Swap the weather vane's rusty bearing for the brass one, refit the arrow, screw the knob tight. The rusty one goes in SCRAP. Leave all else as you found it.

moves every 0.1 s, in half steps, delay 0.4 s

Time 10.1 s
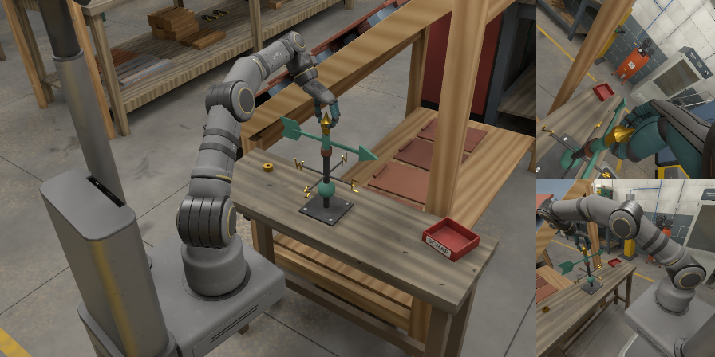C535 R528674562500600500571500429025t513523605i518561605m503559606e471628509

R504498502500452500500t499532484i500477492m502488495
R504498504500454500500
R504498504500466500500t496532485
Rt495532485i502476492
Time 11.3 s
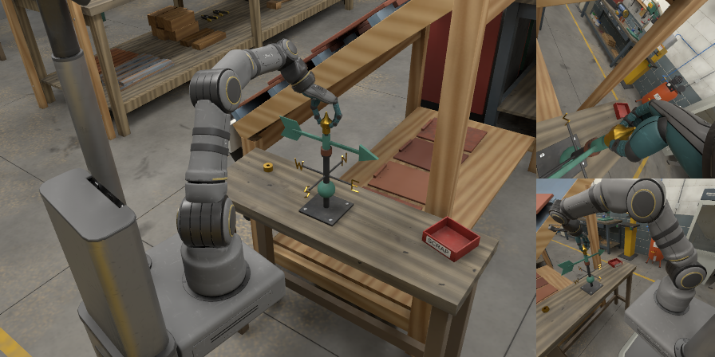C535 R528674562500600500595500470022t515525604i518560605m503558605e466615498

R502500498500450500500
R504500498500438502500t505526490i499485496m500488496
R504500500500418502500t505525491i499486496m500489496
R504500500500396502500
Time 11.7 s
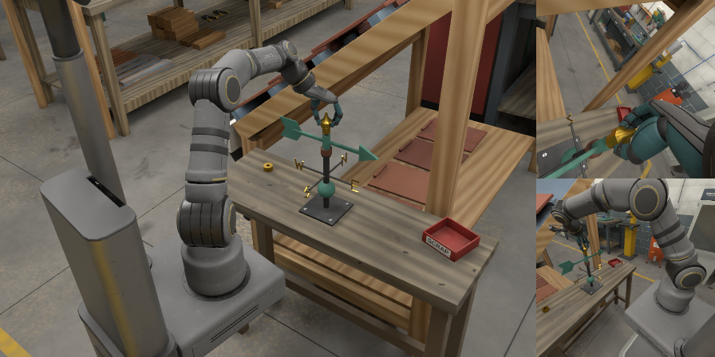C535 R528674562500600500598500480022t508524604i518558605m503559605e466613496

R502500500500382500500t507530487i499483494m501488495
R502500500500380500500t507533485i499481494
R502500502502384498500
R504500502502384500500t507533485m501488496
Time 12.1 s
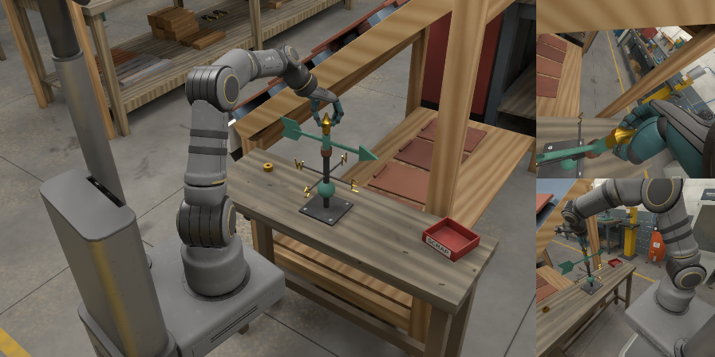C535 R528674562500600500599500514022t508523604i518558605m503558605e466609489

R504500504502384500500
R504500506502378500500
R502500508502368500500
R500500508502360502500
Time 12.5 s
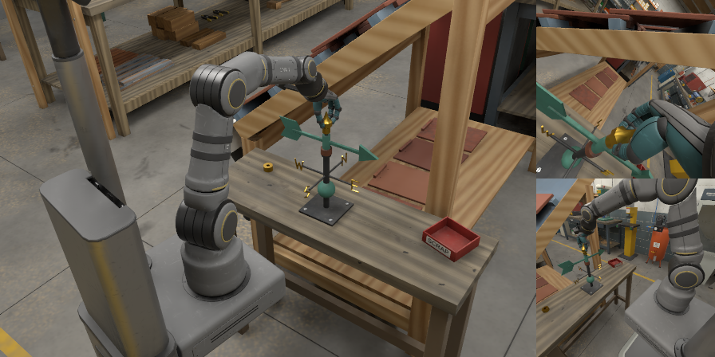C535 R528674562499600499568501573022t509523604i517558605m503557605e470605479

R500498508502354502500
R498500506502360504500
R498500506502372502500t505535484i500483494m500491497
R496498506502386502500
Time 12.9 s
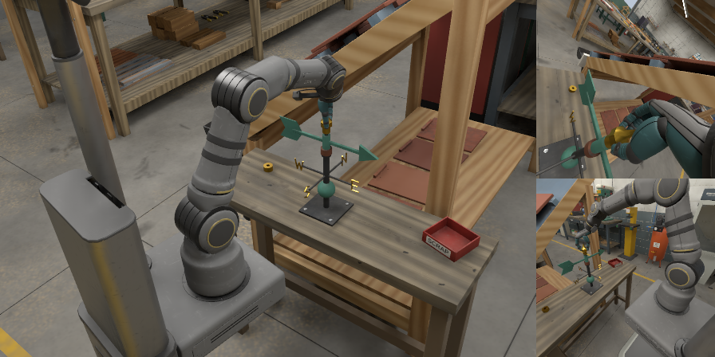C535 R528674562501600499506501600022t511522604i517557605m503556605e482608477

R496500504500414502500
R496500504500450502500
R494500502t501535484m501494497
hold
